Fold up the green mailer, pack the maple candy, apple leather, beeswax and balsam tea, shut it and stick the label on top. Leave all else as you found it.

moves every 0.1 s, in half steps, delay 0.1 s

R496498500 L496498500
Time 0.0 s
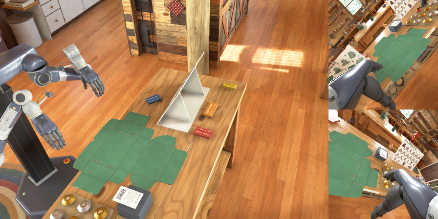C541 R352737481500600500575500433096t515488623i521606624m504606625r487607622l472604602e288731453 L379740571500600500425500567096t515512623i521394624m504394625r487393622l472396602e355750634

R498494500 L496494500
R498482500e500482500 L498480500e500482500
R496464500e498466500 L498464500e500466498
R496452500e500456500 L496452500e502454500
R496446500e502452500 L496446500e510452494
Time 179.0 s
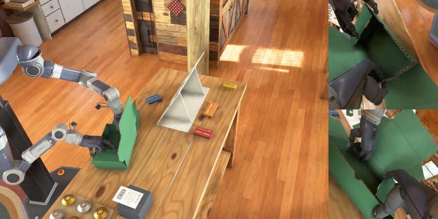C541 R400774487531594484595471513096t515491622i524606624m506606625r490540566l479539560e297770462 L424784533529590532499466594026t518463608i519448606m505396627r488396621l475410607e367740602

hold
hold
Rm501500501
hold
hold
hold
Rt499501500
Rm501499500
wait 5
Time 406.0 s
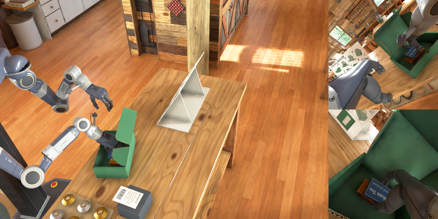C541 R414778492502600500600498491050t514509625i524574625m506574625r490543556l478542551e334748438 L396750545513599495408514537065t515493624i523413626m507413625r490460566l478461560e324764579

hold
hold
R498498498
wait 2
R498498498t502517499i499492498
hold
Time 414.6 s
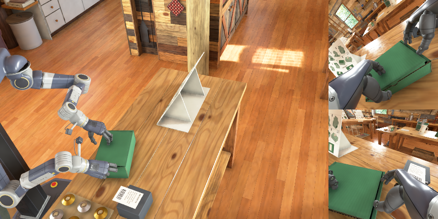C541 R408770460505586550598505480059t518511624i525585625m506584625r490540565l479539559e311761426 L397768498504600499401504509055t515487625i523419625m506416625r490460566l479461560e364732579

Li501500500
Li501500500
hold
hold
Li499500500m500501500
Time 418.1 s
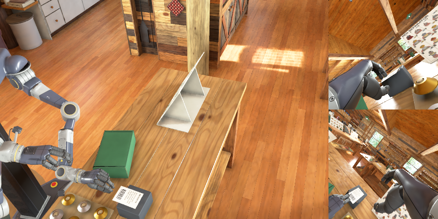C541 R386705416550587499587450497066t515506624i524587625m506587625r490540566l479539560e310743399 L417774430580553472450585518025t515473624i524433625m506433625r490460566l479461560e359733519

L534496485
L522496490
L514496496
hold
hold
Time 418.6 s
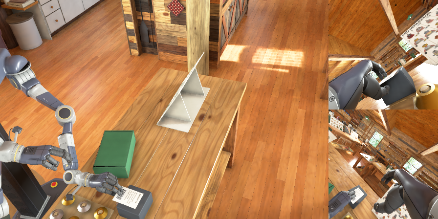C541 R386705416550587499587450497066t515506624i524587625m506587625r490540566l479539560e310743399 L425774427580553472450585518025t515473624i524433625m506433625r490460566l479461560e357733514

L498498502
hold
Lt500498500i500502500m500503500
Lt500496500i500504500m500504500
Li500504500m500504500
Lt500497500i500504500m500504500
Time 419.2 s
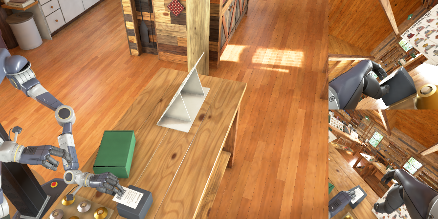C541 R386705416550587499587450497066t515506624i524587625m506587625r490540566l479539560e310743399 L425774427580553472450585518018t515470624i524436625m506436625r490460566l479461560e357733514

Lt500497500i500504500m500504500
Li500504500m500504500
Lt500497500i500505500m500504500
Lt500497500i500505500m500504500
Lt500497500i500505500m500504500
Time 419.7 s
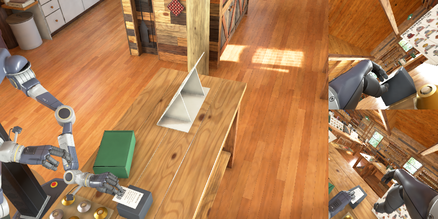C541 R386705416550587499587450497066t515506624i524587625m506587625r490540566l479539560e310743399 L425774427580553472450585518008t515466624i524443625m506442625r490460566l479461560e357733514

Lt500497500i500501500m500505500
Lt500497501i500499500m500499500
Lt500497501
Lt500496500
Lt500495500i500501500m500501500
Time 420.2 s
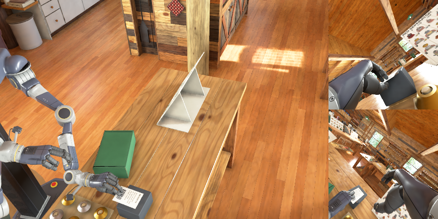C541 R386705416550587499587450497066t515506624i524587625m506587625r490540566l479539560e310743399 L425774427580553472450585518004t515462625i524442626m506442625r490460566l479461560e357733514

Lt500493498i499505499m500504499r500500499l500500499
Lt501488495i498508497m500507497r500500497l500500497
Lt502484493i498510496m500510495l501500497
Lt501487494i498510496m499510495r500500497
Lt501489495r500500497l501499497
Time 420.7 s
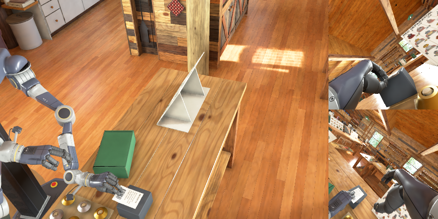C541 R386705416550587499587450497066t515506624i524587625m506587625r490540566l479539560e310743399 L425773427580552472451585517000t516457623i524444625m507443625r490460563l479461557e357733514

hold
Lr500500497l500500498
Lr500500497l500500498
L498496502
L500488502r500499497l500499498
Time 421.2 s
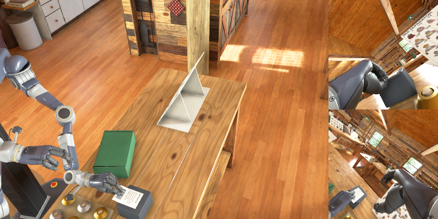C541 R386705416550587499587450497066t515506624i524587625m506587625r490540566l479539560e310743399 L425773427580552472451585518000t515457623i524445625m506444625r490460559l479460553e357732514

L502476502
L504464500
L508450498i498507497r499499499l500499499
L514442494
L518436492
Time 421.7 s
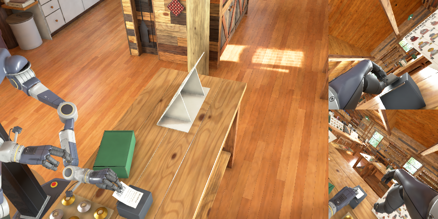C541 R386705416550587499587450497066t515506624i524587625m506587625r490540566l479539560e310743399 L427762425580553472450585518000t515457623i523446625m506446624r490458557l478459551e361728517

L520432492r500499499e518464500
L516436494
L510440496
L504450500
L502460502
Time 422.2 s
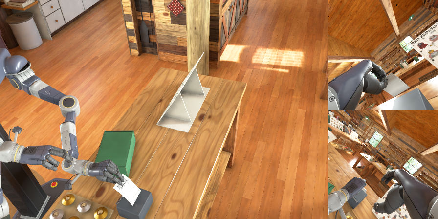C541 R386705416550587499587450497066t515506624i524587625m506587625r490540566l479539560e310743399 L431746423580553472450585518000t515456623i523446625m506446624r490457556l478458551e366720518

L500478502
L498490502
hold
hold
Lt501490496i499507497
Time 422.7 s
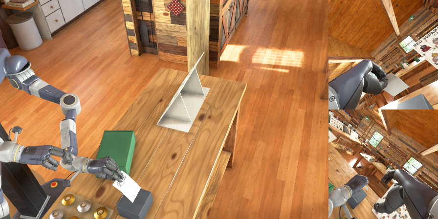C541 R386705416550587499587450497066t515506624i524587625m506587625r490540566l479539560e310743399 L431743423580553472450585518000t515456623i523446625m506446624r490457556l478459551e366719519

hold
L498500504
hold
L500498504
hold
hold
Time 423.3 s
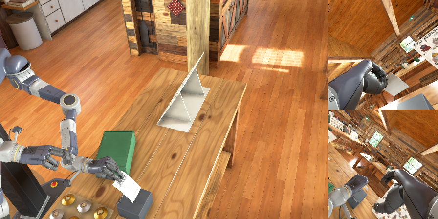C541 R386705416550587499587450497066t515506624i524587625m506587625r490540566l479539560e310743399 L432744424580553472450585518000t515457623i523446625m506446624r490457556l478459551e366719519

hold
R514524520496488506500t500508500i500492500m500492500 L472486521
R531550541494474514500t500512500i500487500m500488500 L445476545500498500500e525496547
R545570557492464522500t500512500i500487500m500488500 L438480577500492500500e527500561
R553582565490460524500t500511500i500488500m500488500 L442488603500486500500e523510570
R555586567488456524500t500510500i500488500m500488500 L446496615500482500500e517518572
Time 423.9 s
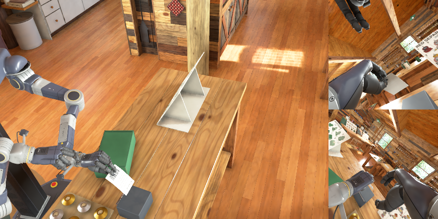C541 R394717425539592503591461518042t515518624i524574625m506575625r490540566l479539560e313745402 L421740435581553475450585516000t515457623i523446625m506446624r490457556l478458551e372720532

R555588567487456526500t500509500i500488500m500487500 L448498617500480500500t501491497e511518568
R555588565489456526500t500510500i500495500m500494500 L448500617500480500500e507518566
R557588567489456526500t500509500i500495500m500494500 L448500619500480500500e503516564
R557588569490456524500t500503499m500497499l500500499 L450500619500480500500e501514562
R553584567490456524500t500501500m500497500l501500500 L452500619502480500500e491530568
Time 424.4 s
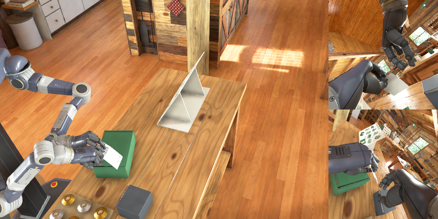C541 R408742444513599503581488558014t515532625i524561625m506561626r490540566l479539560e325740408 L406740467584553488448585507000t515457623i523446625m506446624r490457556l478458551e373724551

R543568555492464520500t500503499i499498499m500498499l500500499 L458504619502480500500e468564581
R529548539494476512500t501509498i499497499m500496499r500500498l500501498 L470508611500482500500e448582587
R514524520496488504500t500501500i500499500m500499500r499500500l500501500 L503514570500486500500e447570567
Rt500503499i500498500m500498499r500500499l501500500 L531518527e465540535
R498498498500500500500t499497502i500502501m500502501r500500501l500500501 L528514503
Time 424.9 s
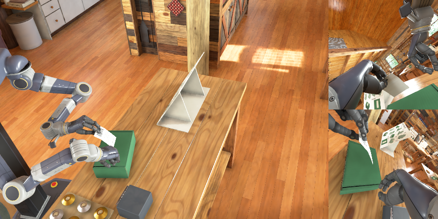C541 R416756454499600498565502576006t516536623i524558625m506557625r490540565l479540559e334735413 L401742493585553501447585500000t515457623i523446624m506446624r490457556l478458551e363740569

Rt500498501
Rl500500501
R498498502t500499500m500501500
hold
hold
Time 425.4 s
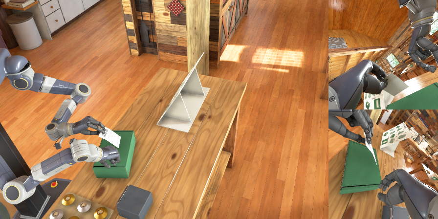C541 R416757454499600498565502576010t515534624i523560626m507559625r490540566l479539560e334735413 L404744493585553501447585500000t515457623i523446624m506446624r490457556l478458551e362740569

hold
hold
R498498502 L498498500
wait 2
L498500500
L506510500
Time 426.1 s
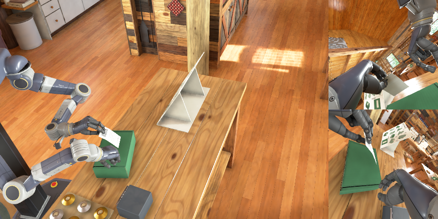C541 R416757454499600499565502576010t515534624i523560626m507559625r490540566l479539560e334735413 L404743493585553501447585500000t515457623i523446624m506446624r490457556l478458551e362740569

L520526498
L524538498
L514540500
R502502520 L496538502500502504500
R509506558 L480538504500502512500
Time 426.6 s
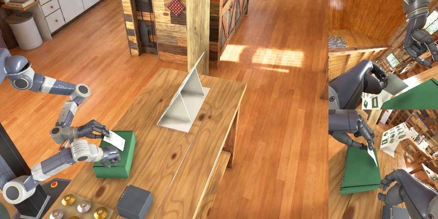C541 R417757454499600499565502576010t515534624i523560626m507559625r490540566l479539560e335735414 L408752492584553501447584500000t515457623i523446624m506446624r490457556l478459551e360743570

R512512590 L476536504500500518500e490512502
R514516606 L478536504500500520500e490510500
R514524610 L482536504500500520500e490510502
R508532606 L484534502500500520500
R500536586 L488524502500500516500
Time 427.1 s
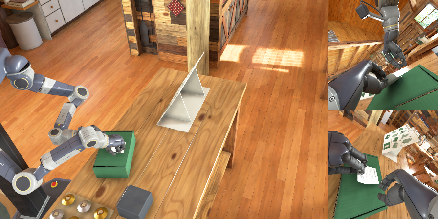C541 R420762480498600498565502576010t515534624i523560626m507559625r490540566l479539560e342735427 L403763493574567500433574499000t515457623i523446624m506446624r490457556l478458551e357746570

R495536558 L494510500
R493536532
R496536512
R498528500
R496526496 L498500500
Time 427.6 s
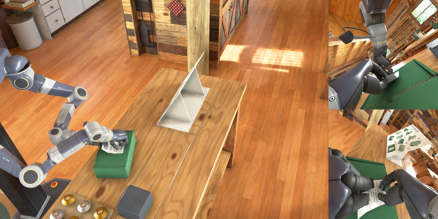C541 R420769492500600499565501576009t515534624i523558625m506558625r490540566l479539560e341738432 L401765493571571500429571499000t515457623i523447624m506446624r490457556l478458551e356747571

Ri501503501m500502501
hold
hold
Ri501504501
Lt500490497m500508496
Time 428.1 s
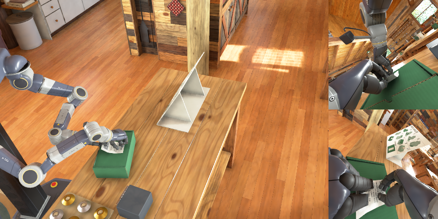C541 R420769492500600499565501576009t515534624i523557625m506558625r490540566l479539560e341738432 L401766493571571500429571499000t515457623i523447624m506446624r490457556l478458551e356747571

Ri502505501m500503501 L502500500
L504500502
Rm500503502
Ri501505502
hold
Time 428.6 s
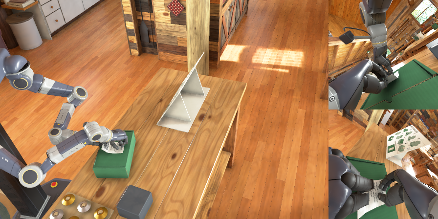C541 R420769492500600499565501576009t515534624i524558625m506559625r490540566l479539560e341738432 L401766493571571500429571499000t515458624i523447624m506447624r490457556l478458551e356747571

Lt500491497i499505499m499506497
Ri501506502 Lt500497499i500502499m500502499
Rm500504502 Lt500501500i500499500m500499500
Ri501507502 Lt500502500i500497500m500498500
Lt500503500i500496500m500497500
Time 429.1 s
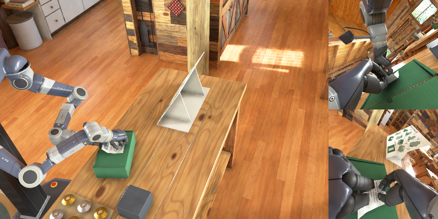C541 R420769492500600499565500576009t515534624i524558625m506559625r490540566l479539560e341738432 L402766493571571500429571499000t515459624i523446624m506445624r490457556l478458551e356747571

L500500500t500505500i500495500m500496500
Ri501508502m500505503 Lt499512500i500492500m500492500r500500503l500501502
Lt500513500i500494501m500493501r500501504l501502505
Lt500512500i501495501r500502507l500501504
Lt500508500m500498501r500501504
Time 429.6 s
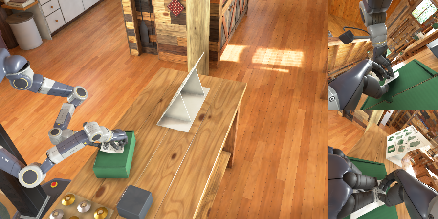C541 R420769492500600499565500576009t515534624i523558625m506559625r490540566l479539560e341738432 L402766493571571501429571499020t515472624i523437625m506437625r490459561l478460555e356747571

Ri502509503 L498498500r500499503l500500502
Rm501506503 L496494500t500499500r500500502
Ri502509502 L494492502t500496500r500500502
Ri502510502 L490492502t500495500l500500502
L488494502r500500502
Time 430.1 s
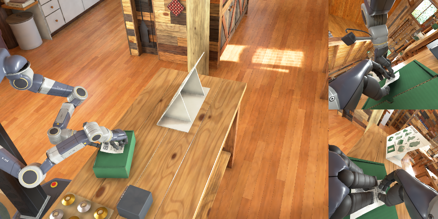C541 R420769492501600500565500576009t515534624i524558625m506559625r490540566l479539560e341738432 L400764493571571500429571499022t515473624i524436625m506436625r490459564l478460558e356747571

Rt499500501 L484494502m500499500
Ri501510502m501506503 L480494504r500501501l501500501
Rm501507503 L472492505
L466488511500502502500l501501501e484512508
Rt499499500 L465474541502510508500e475502555
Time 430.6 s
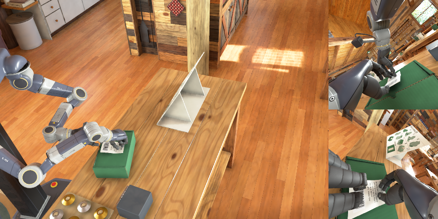C541 R420769492500600499565500576010t515535625i524561626m507559625r490540566l479539560e341738432 L393762494570571500429570500021t515471624i524436625m506435625r490460566l479461559e354749571

Ri501507502 L472460575502518516500e478472606
L492464596502514520500e479448626
Rt499498500i501506502 L510476604502506522500e467436625
L520482604502502522500e451428621
L522482604504500520500e438420617
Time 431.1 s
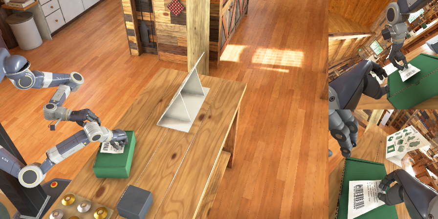C541 R420769492501600500565500576011t515534625i523560626m507559625r490540566l479539560e341738432 L391754519557582494418557508021t515471624i524436625m506435625r490460566l479461560e345735602

Ri502507502m500506503 L522482604504500520500e424412604
L522482600502500520500e414408590
Ri502507502 L516484582502500516500e425420562
Ri502507502 L511490558502500512500e445440539
Rt499500499m500507502 L507494530e472468515
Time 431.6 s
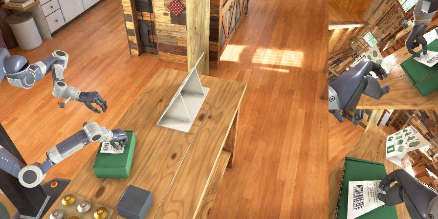C541 R420769492501600500565500576011t515534625i524560626m506559625r490540566l479539560e341738432 L395750543543590496410543509021t515471624i524436625m506435625r490460566l479461560e325713623

Le492490504
hold
hold
Rt501500501
hold
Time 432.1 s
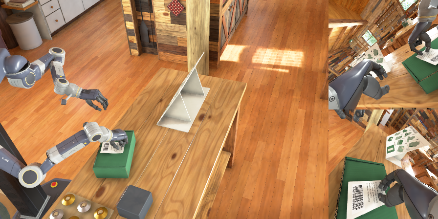C541 R420769492501600500565499576011t514534624i524559626m506561625r490540566l479539560e341738432 L395750544542591496410542509021t515471624i524436625m506435625r490460566l479461560e324712624

Rm500505503 L500502498
hold
Ri502507501m500504502
Rt501500500
Rm501503502
hold
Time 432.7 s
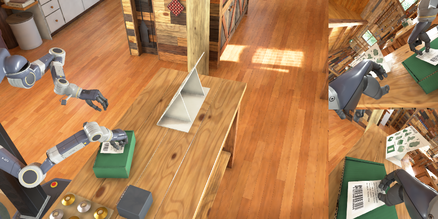C541 R420769492501600499565500576011t514534624i524560625m506561625r490540566l479539560e341738432 L395750544542591496410542509021t515471624i524436625m506435625r490460566l479461560e324712623

R494518496t501496500i501510502m501506503
R494500496m500507503
R500490498500504504500i500510501
R510488502500514502500t500499500m500506501
R512498502500514500500i499496499m500502500
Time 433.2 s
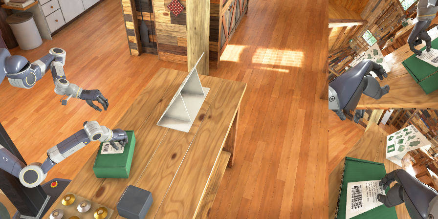C541 R421768492499600499567502574023t515530624i525570627m506567628r490540566l479539560e342737433 L396750544542591496410542509021t515471624i524436625m506435625r490460566l479461560e324712624

R504518500i499493499m500497498
R498522498500502500500i499493499m500495498
Rm500496499
R496506494i500496499m500497499
R496492494
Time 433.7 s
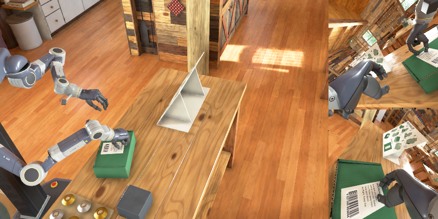C541 R422769493500600500571500571019t515530624i524565626m506563625r490540566l479539560e342737433 L395750544542591496410542509021t515471624i524436625m506435625r490460566l479461560e324712624

R476484498498508502500i500496500e494502486
R438486505500522500500e473526473 L496498498
R432504505500524500500i500501500
R464522503500514500500
R490526500
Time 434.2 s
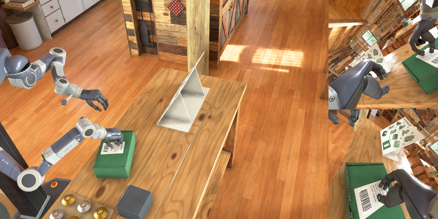C541 R412768493499600499580501560016t515530624i524562625m506562625r490540566l479539560e337743429 L395750544542591496410542509021t515471624i524436625m506435625r490460566l479461560e324712624

hold
R498502498m500501501
R498486498t500501500
R486480500500506500500i500501501m500502501
R464486501500520500500m500501500
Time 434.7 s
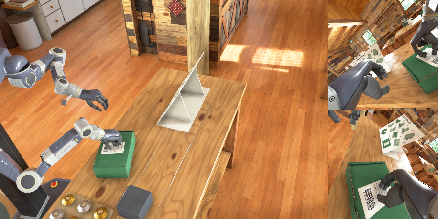C541 R412768493499600499581502559017t515531624i524563625m506563625r490540566l479539560e337743429 L396750544542591496410542509021t515471624i524436625m506435625r490460566l479461560e324712624

R460506501500522500500
R476524502m500499500
R492524500500502500500
hold
R498502498
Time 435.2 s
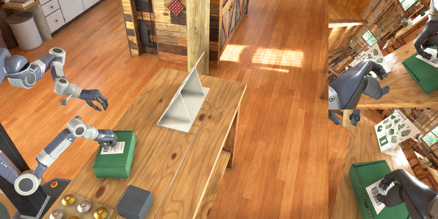C541 R406770494500600500587500550015t515531624i524562625m506562625r490540566l479539560e333747429 L395750544542591496410542509021t515471624i524436625m506435625r490460566l479461560e324712624

R498486498m500501500
R488480498500506502500i500501500m500501500
R468486501500520500500
R464506503500522500500
R480524502500512500500e486512500
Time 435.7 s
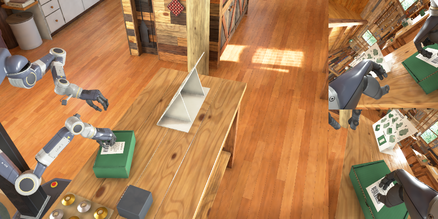C541 R402767494499600500591501541017t515531624i524563625m506563625r490540566l479539560e331749430 L395750544542591496410542509021t515471624i524436625m506435625r490460566l479461560e324712624

R494524500
hold
R498500496
R498484496m500501501
R498466498
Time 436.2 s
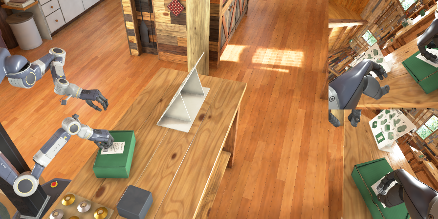C541 R401770494498600500592502539016t515531624i524563625m506563625r490540566l479539560e331749429 L395750544542591496410542509021t515471624i524436625m506435625r490460566l479461560e324712624

R498448498
R496454500
R496476500
hold
hold
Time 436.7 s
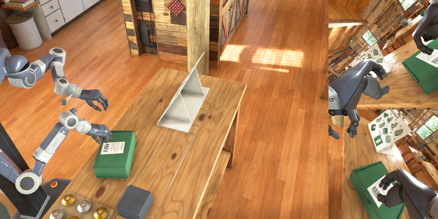C541 R401761494498600499592502539017t515531624i524563625m506563626r490540566l479539560e334746430 L395750544542591496410542509021t515471624i524436625m506435625r490460566l479461560e324712624

hold
hold
hold
R498498496
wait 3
R494466494t500492500i500508500m500508500
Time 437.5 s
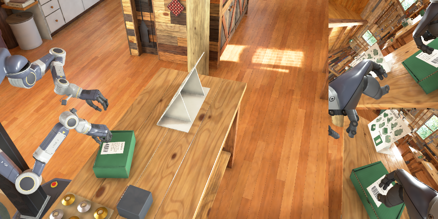C541 R401761494498600500592502539017t515531624i524563625m506563626r490540566l479539560e334746429 L395750544542591496410542509021t515471624i524436625m506435625r490460566l479461560e324712624

R488436482500504500500t500483500i500516500m500516500
R469432449500512500500t500483500i500516500m500516500
R450444415500520500500e483498458
R440456397500526500500e469506449
R440464397500526500500t500499500e465508455
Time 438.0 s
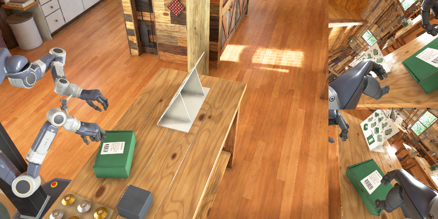C541 R392745478499600500597501526052t515513624i524580625m506580626r490540566l479539560e332744421 L395750544542591496410542509021t515471624i524436625m506435625r490460566l479461560e324712624

R450472417500522502500
R463480441498516502500
R481490468498508502500
hold
hold
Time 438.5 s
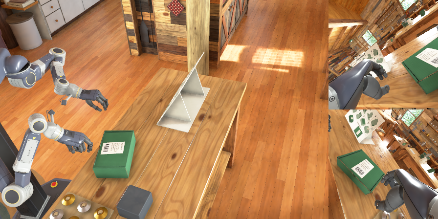C541 R384741464499600500599501514052t515513625i524580625m506581626r490540566l479539560e328745416 L395750544542591496410542509021t515471624i524436625m506435625r490460566l479461560e324712624

hold
hold
hold
hold
hold
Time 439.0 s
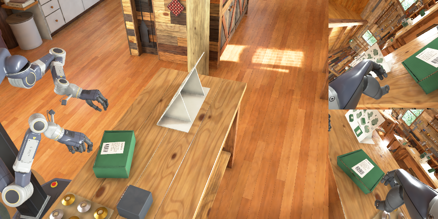C541 R384741464498600499599502514052t515513625i524580625m506581626r490540566l479539560e328745416 L395750544542591496410542509021t515471624i524436625m506435625r490460566l479461560e324712624

hold
hold
hold
hold
hold
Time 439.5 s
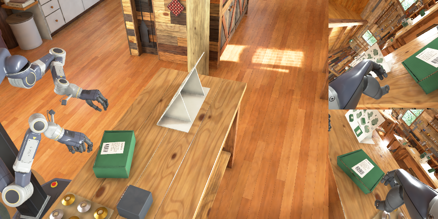C541 R384741464498600499599502514052t515513625i524580625m506581626r490540566l479539560e328745416 L395750544542591496410542509021t515471624i524436625m506435625r490460566l479461560e324712624

done
